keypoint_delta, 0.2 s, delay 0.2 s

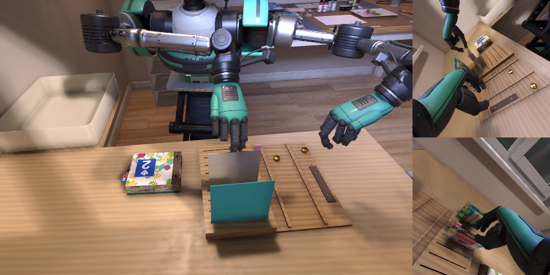R 55 381 438, 0 99 -10, 8 -10 -99, 11, tips 15 34 124, 24 60 126, 6 60 125, -10 40 66, -22 39 60. L 307 404 461, -1 100 0, 100 1 6, 27, tips 15 -26 125, 24 -67 125, 6 -67 125, -10 -40 66, -21 -39 59. Base. Camera 570, -2 64 77, 100 3 0

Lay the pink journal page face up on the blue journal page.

R500503500500500505501499496t500500500i500500500m501500500r500500500l500500500 L501590499507500500498501499t499500500i500501501m500501500r500500500l500500500 B500500500
